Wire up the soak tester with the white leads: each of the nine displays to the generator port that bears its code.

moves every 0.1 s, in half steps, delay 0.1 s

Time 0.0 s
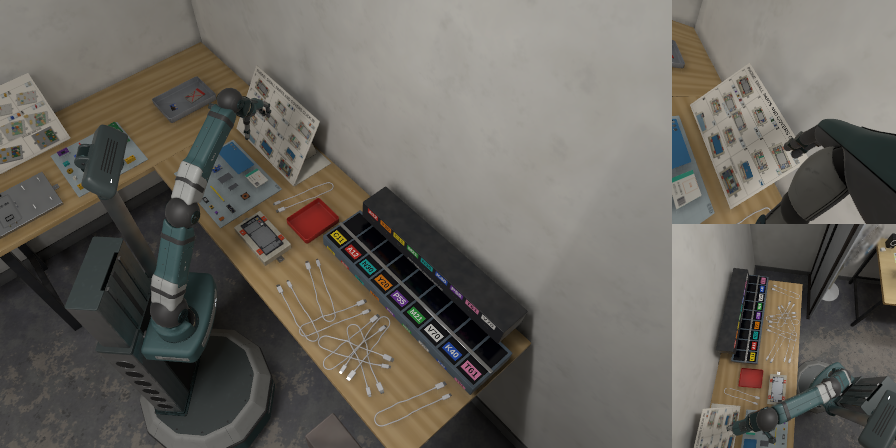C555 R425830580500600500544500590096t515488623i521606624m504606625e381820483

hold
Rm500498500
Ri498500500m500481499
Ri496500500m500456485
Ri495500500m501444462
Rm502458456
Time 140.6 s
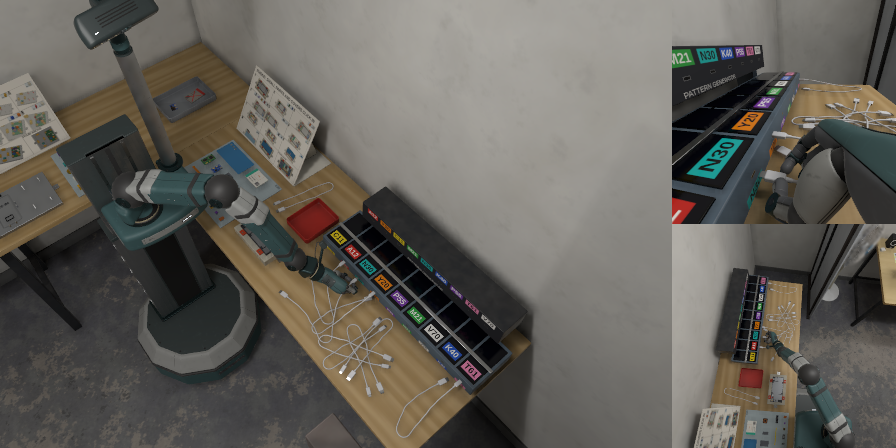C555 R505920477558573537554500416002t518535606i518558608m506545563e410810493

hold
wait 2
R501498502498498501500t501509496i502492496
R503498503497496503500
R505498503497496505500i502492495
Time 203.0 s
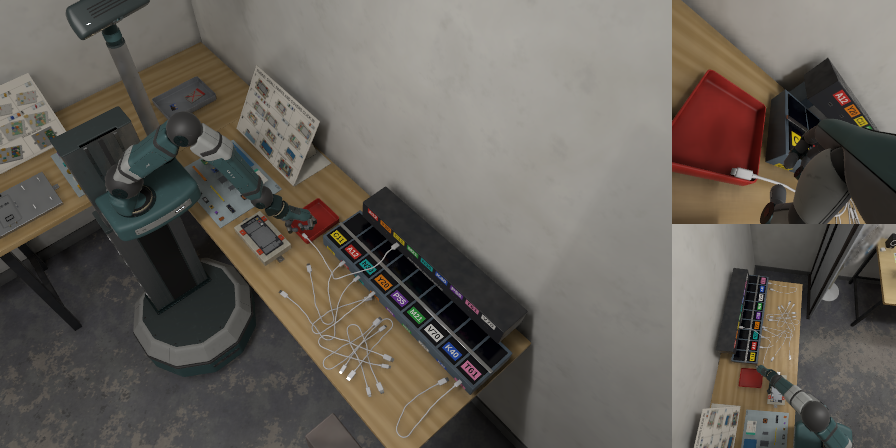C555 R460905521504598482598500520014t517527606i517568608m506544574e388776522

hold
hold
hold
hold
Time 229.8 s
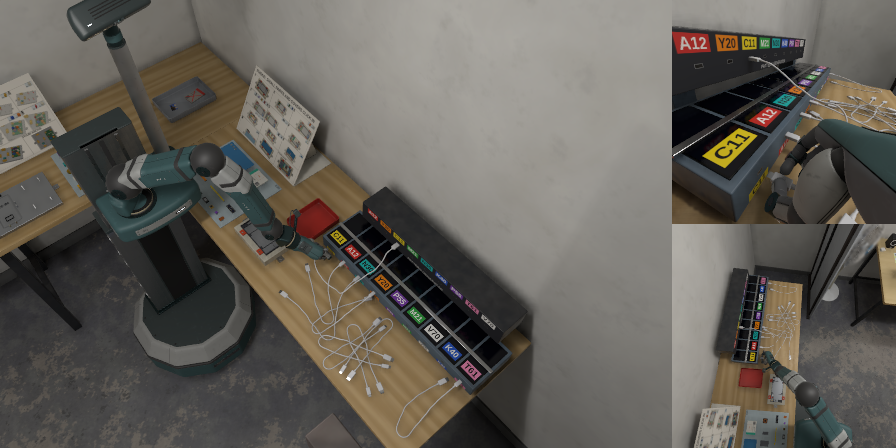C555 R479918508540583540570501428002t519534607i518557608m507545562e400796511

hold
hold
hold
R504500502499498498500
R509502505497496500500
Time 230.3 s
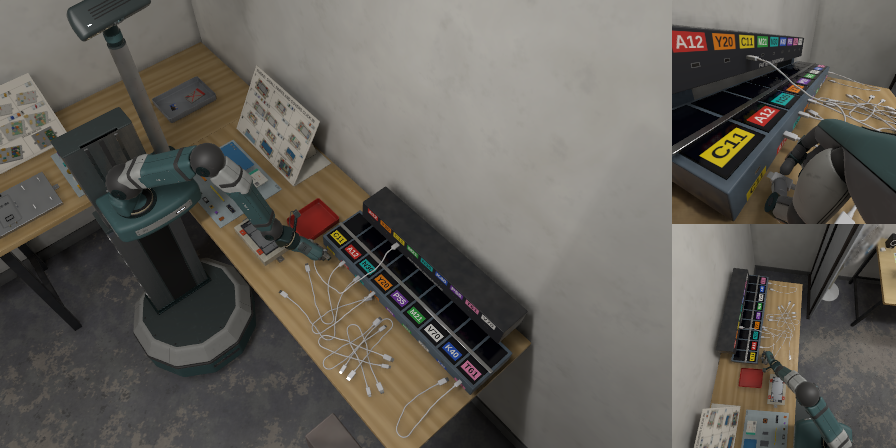C555 R479918508539583540569502428002t519534607i518557608m507545562e400796511

R511504507
R508504506498498501500
R505500503
hold
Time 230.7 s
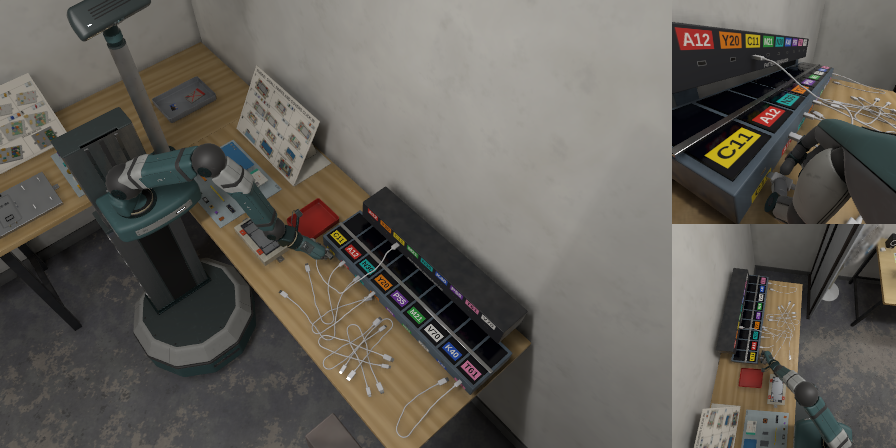C555 R481919509538583540571501430002t519534607i518557608m507545562e401797512

hold
hold
R500500503502502496500
R502500506505504493500
R504502505
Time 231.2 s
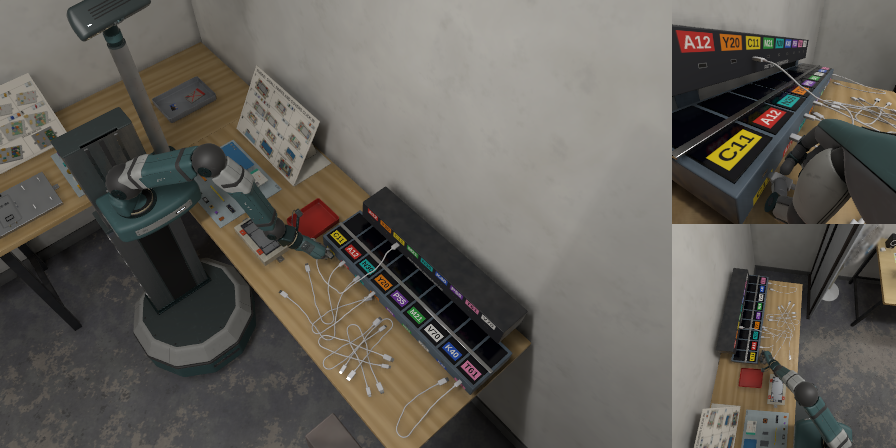C555 R481919509540582540570500429002t519534607i518557608m507545562e401797512

R505500503
R504502502
hold
R503498503
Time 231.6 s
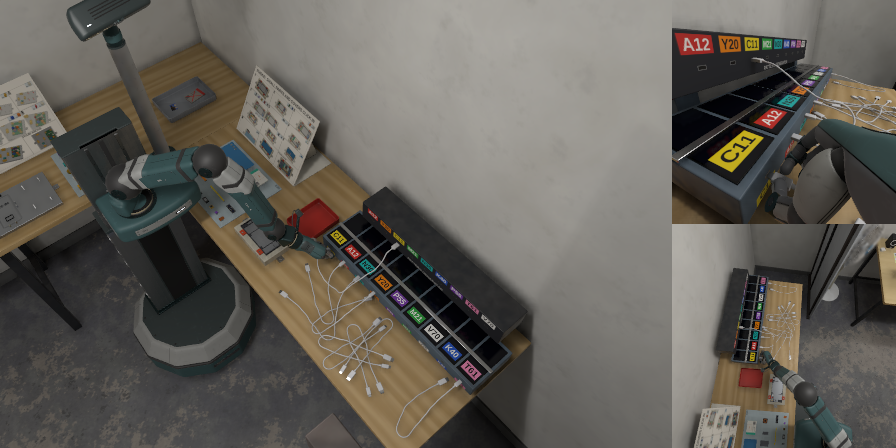C555 R482919510541581541570500428002t518534607i518557608m507545562e402798512

R501496504
R504498505499498498500
R505500503
hold
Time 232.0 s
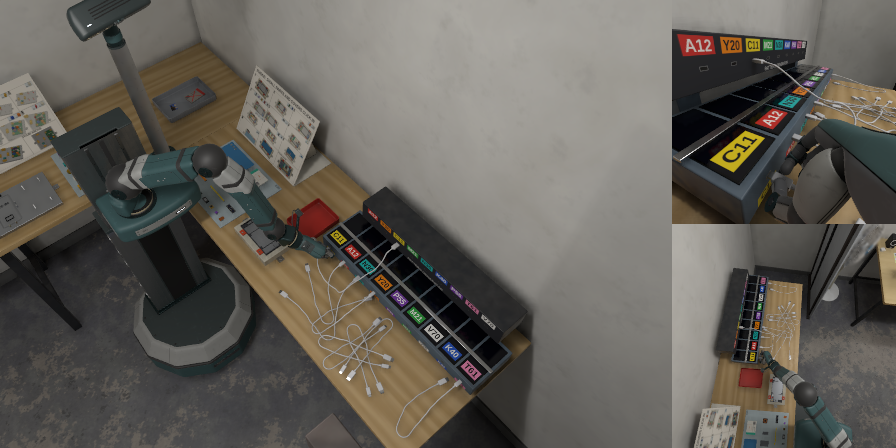C555 R482919510542581541570500429002t518535607i518557608m507545562e402798512

hold
hold
R505500503504502502500
R508498504507504505500
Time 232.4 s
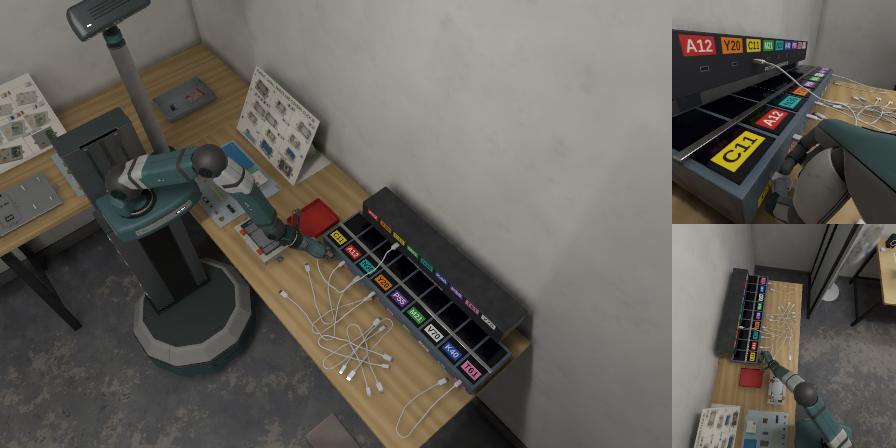C555 R482919510542581541570500429002t518534607i518557608m507545562e402798512

R508496504507504505500
R508496504
R508498504501500502500
R507500502501500502500
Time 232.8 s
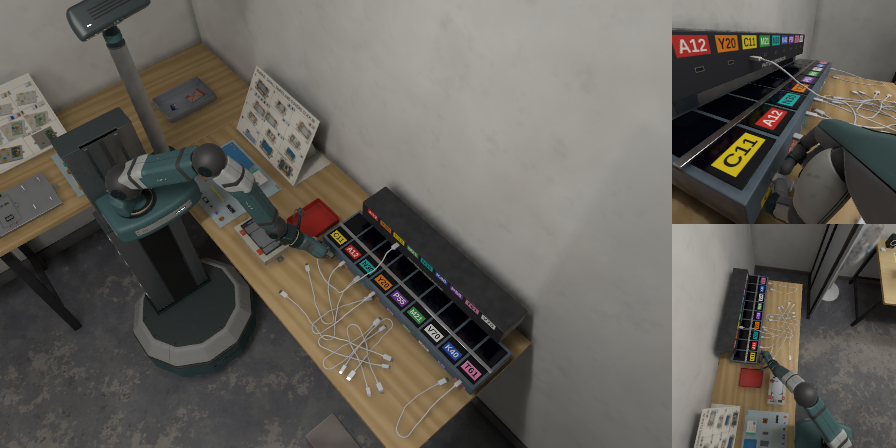C555 R483918511540581543568505427002t518534607i518557608m507545562e401798513

hold
R504500502
hold
hold
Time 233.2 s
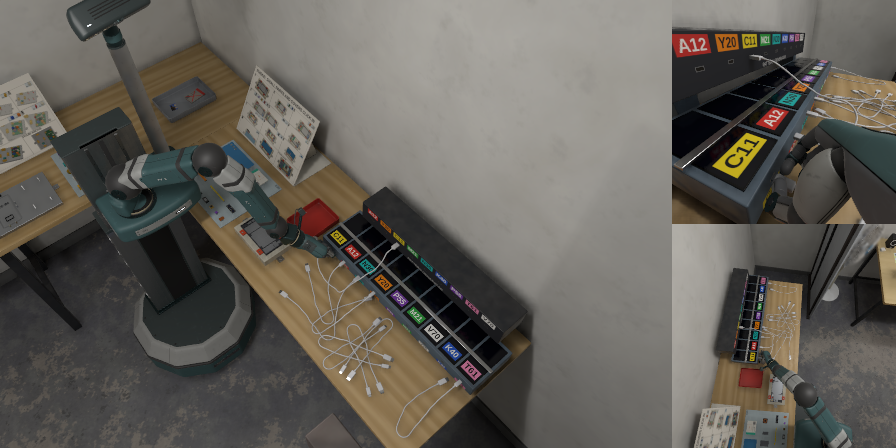C555 R483919511540581543568505427002t519535607i518557608m507545562e401798513

hold
hold
hold
hold
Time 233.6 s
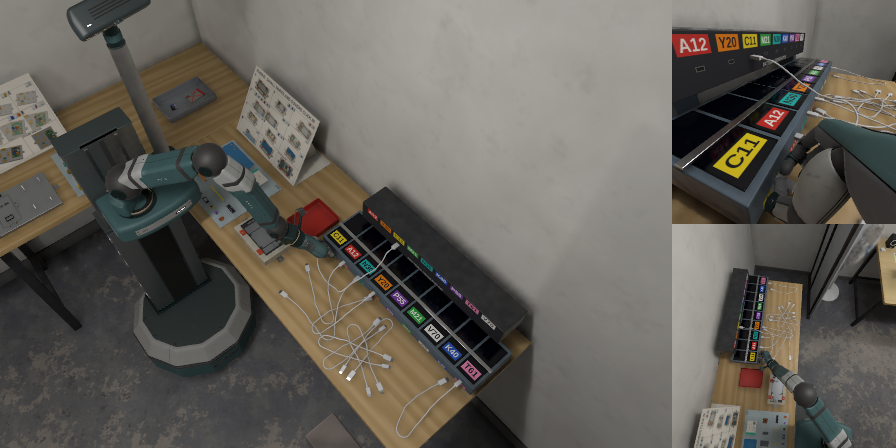C555 R483919511540581543568505427001t519534607i518557608m507545562e401798513

hold
hold
hold
hold
R500500500
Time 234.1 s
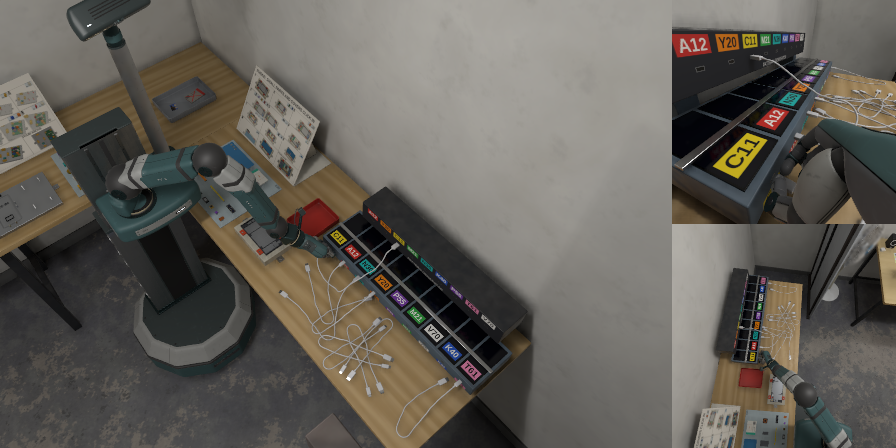C555 R483919511540581543568505427002t519534607i518557608m507545562e401798513

hold
hold
hold
R500500500
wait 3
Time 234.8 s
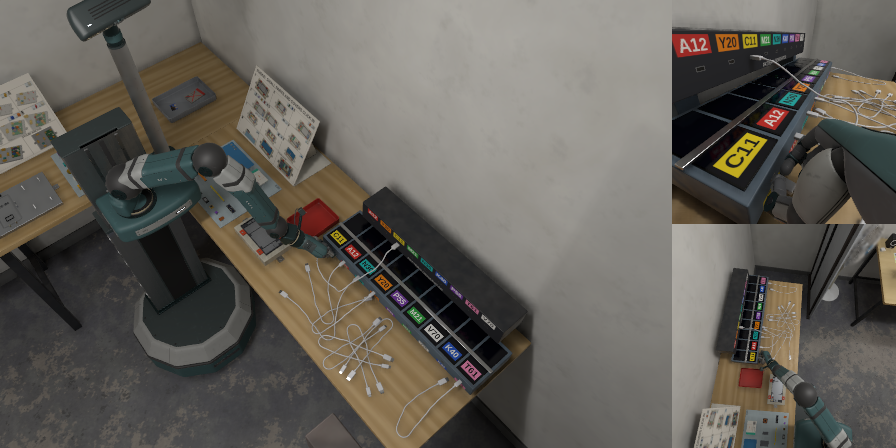C555 R483919511540581543568505427002t519534607i518557608m507545562e401798513

Rt500515491i503487491
Rt500506497i501495497
Rt500499500i500501500
Rt500497500i499503500
Rt500494500i499506500
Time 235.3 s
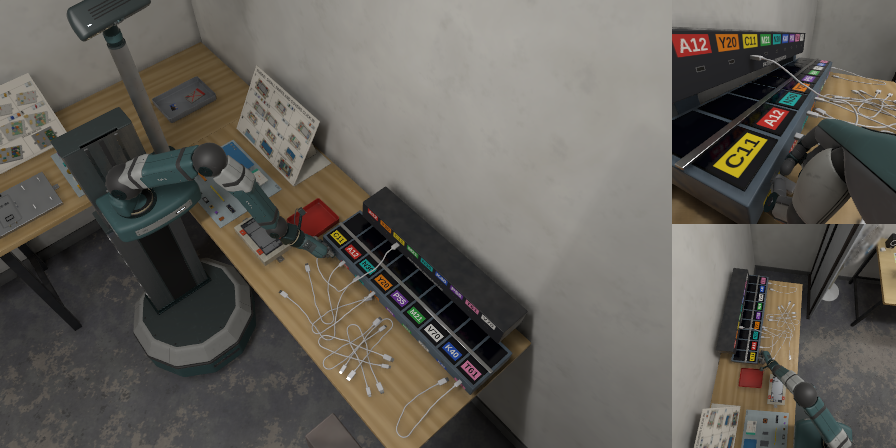C555 R483919511540581543568505427002t519534607i518557608m507545562e401798513

Rt499495500i499508500m500499505
Rt499497499i499505500m500498507
Rt499500499m500499508
Rm500499507
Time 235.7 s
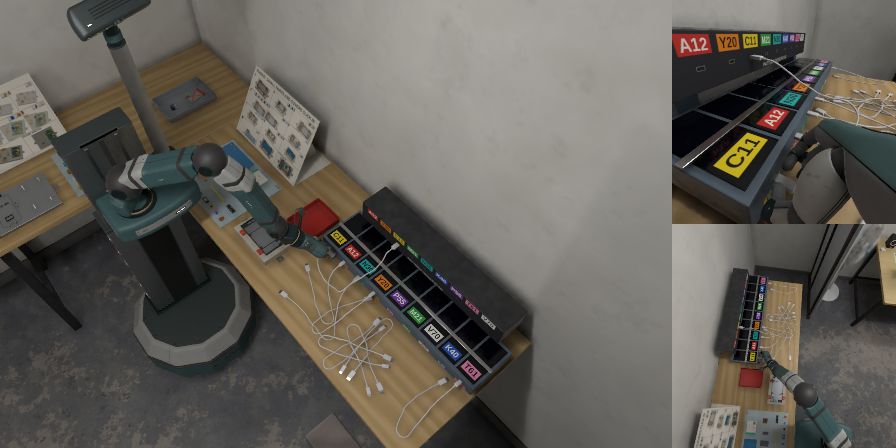C555 R483919511540581543568505427010t518529607i518564608m507544568e401798513

R497502497
R492504494500502500500
R487508490
R483510488500502500500m499500501
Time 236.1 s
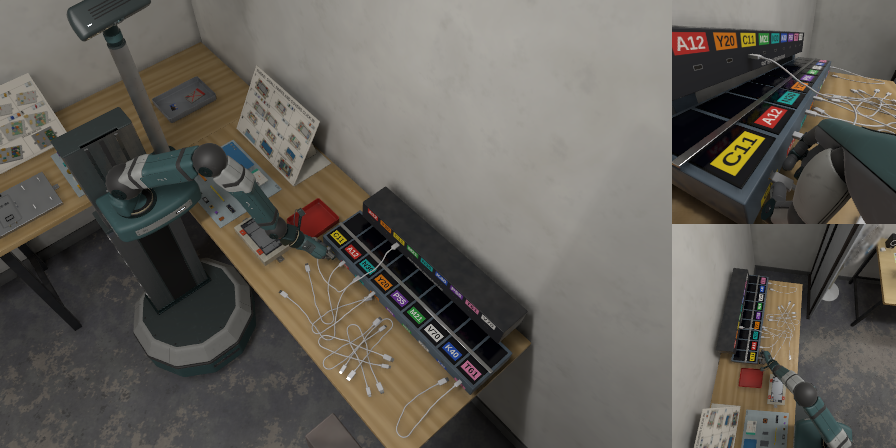C555 R482919510540581543567505426009t518529606i518564608m507543573e401798513

R484510490500502500500
R488506492
R493504495
hold
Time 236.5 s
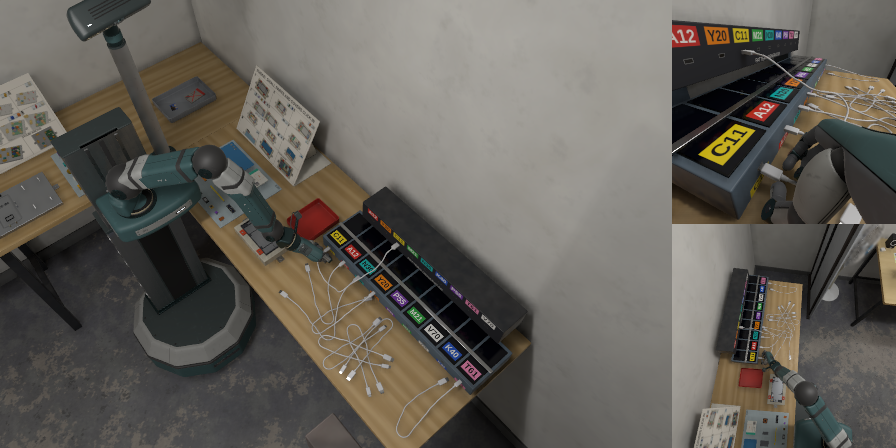C555 R480921509541581542567505426009t518529606i518564608m506543574e402798511

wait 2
R499500498t500505500i501495500
R499500496
Ri501495500
Ri500495500
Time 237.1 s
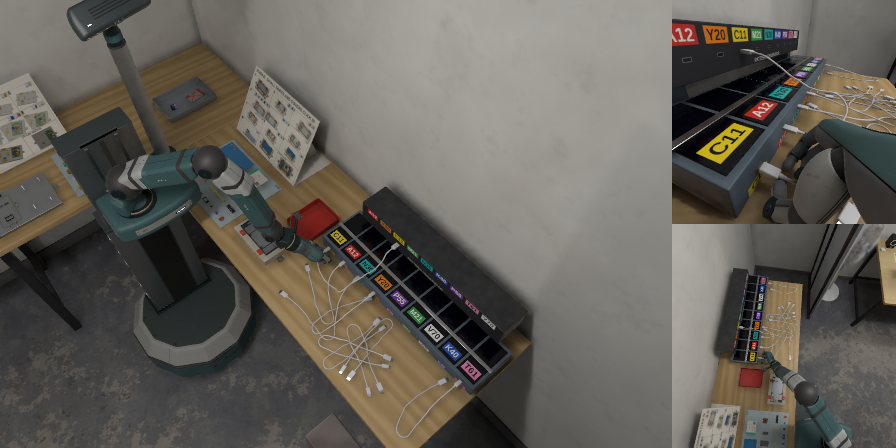C555 R479921508541581542566505425004t518533606i518561608m506543574e402798511

R500500500500500500500i500495500
Rt499497500i500495500
Ri501495500
Rt500501499i501497498
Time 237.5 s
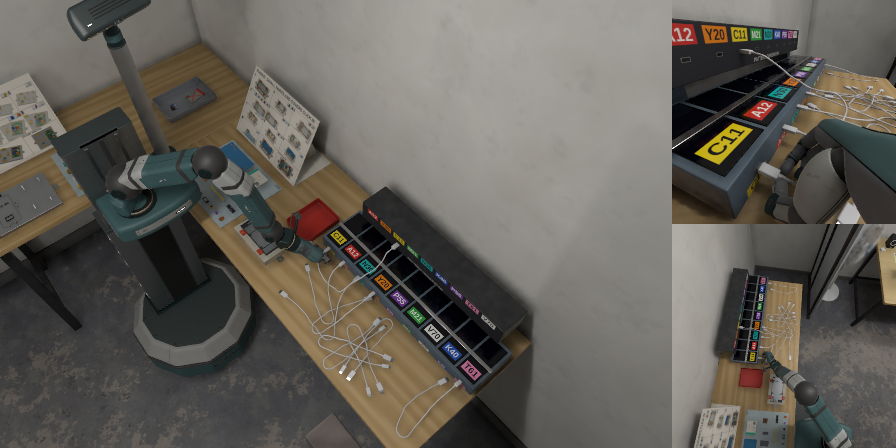C555 R479921508541581542566505425001t518534606i518556608m506543574e402798511

Rt501510496i502492495m500501498
Rt502517491i503487490m501500497
hold
Rt502517490i503485488m500500497
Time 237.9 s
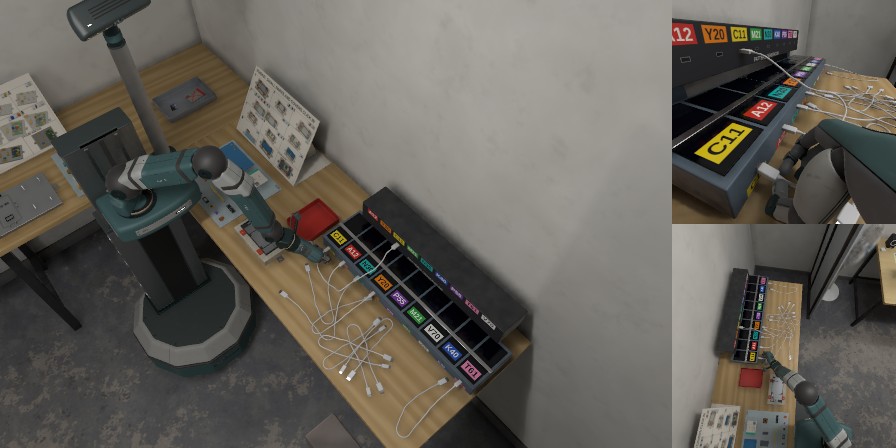C555 R479921508541581542566505425001t517534606i519555608m506544572e402798511

Rt503518489i504483487m500500497
Rm500500497
Rm500500497
Rm500500497
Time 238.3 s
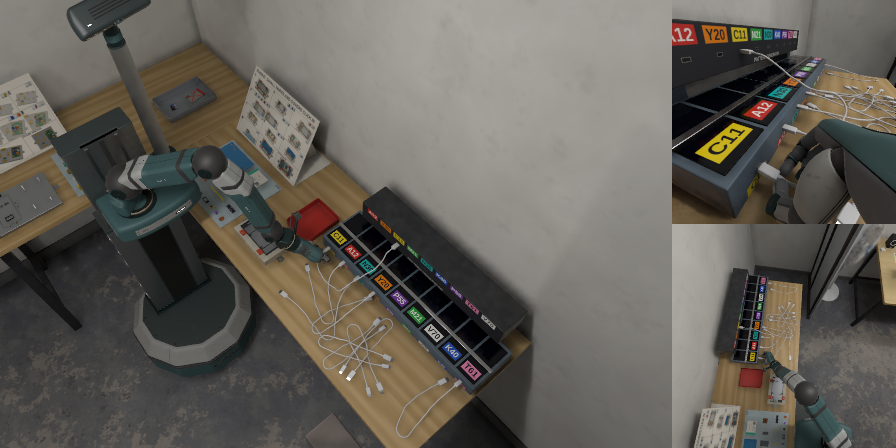C555 R479921508541581542566505425000t517534606i519555608m507543568e402798511

hold
Rm500500497
R503498500
R504496502
R507494505m500501498
R511494507
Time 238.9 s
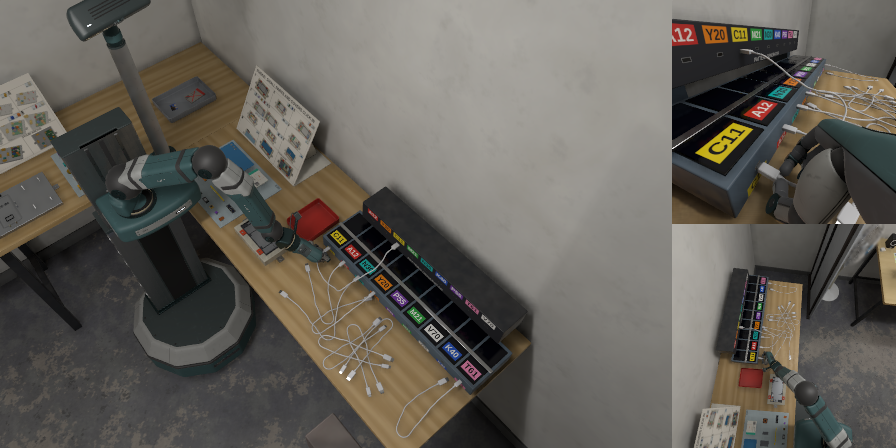C555 R479921508541581542566505425000t517534606i519555608m507543564e401798511

R514494507500498500500t502520488i504481487m500501499
R514496507
R514496507
R514498507
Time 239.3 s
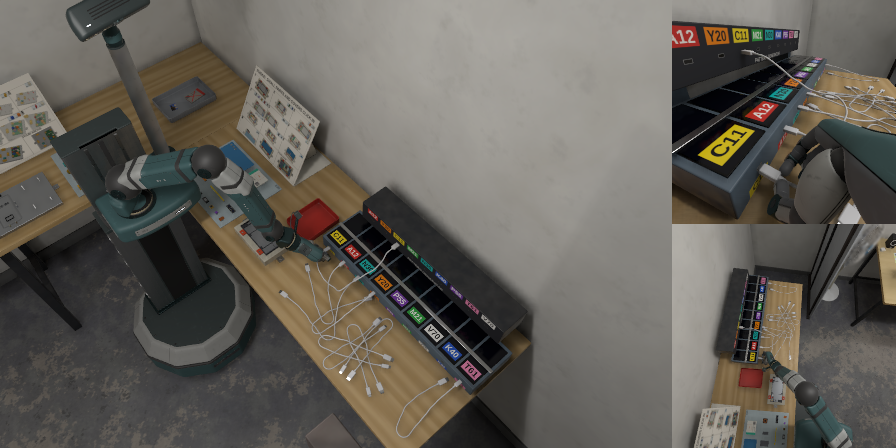C555 R480920509540581542567506426001t515534607i518556609m507545563e401798512

R511498507
hold
R508498504
hold
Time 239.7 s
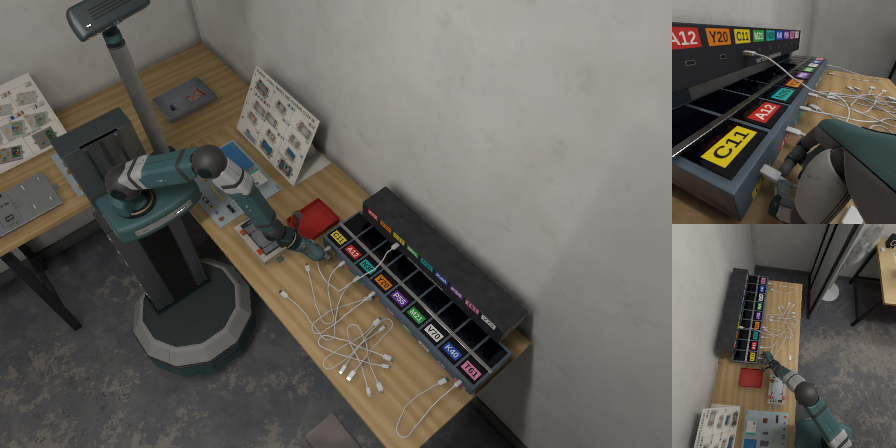C555 R480920509540581543567506426001t515535607i519556609m507545563e401798512

hold
R507498502t505519489i504482488m500500501
R504498502499500498500t504511494i502491493m500499504
R503500500t503500498i500503497m500499509
R502500499t503495501i499509499m500500507
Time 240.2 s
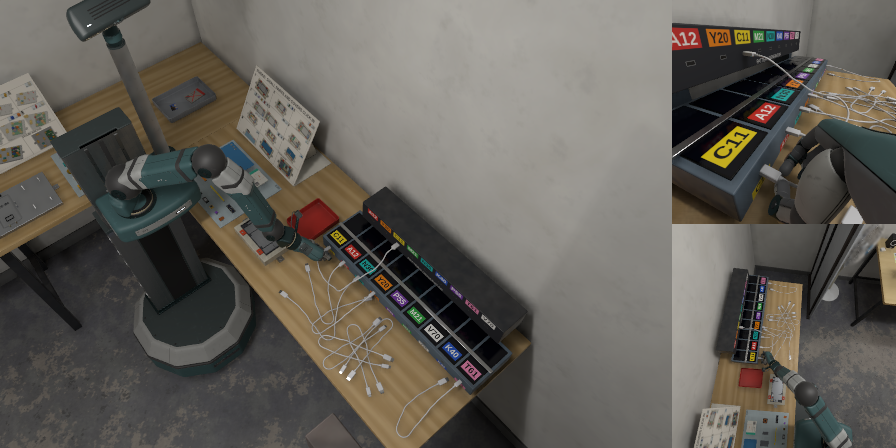C555 R480920509541581542567505426000t515535606i518556609m507544565e401798512

R500500497t503493502i499509500m500501505
Rt501493502i499507501m500501503
R497500497t500498499i500502500
Rm500499503
